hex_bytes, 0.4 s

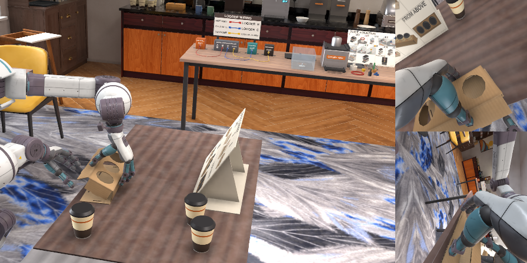R -427 863 1599, 63 76 16, -14 -9 99, 108, tips 21 -5 154, 30 122 154, 6 125 155. L -289 846 1600, -50 86 4, -86 -51 7, 111, tips 20 8 153, 30 -123 155, 6 -123 154. Base. Camera 921, 2 38 92, 100 -6 0

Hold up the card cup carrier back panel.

6947C86455C783C57A17780080080080080080080080080080681B8849D08017FF33E8047EE804800800800800800800800800800
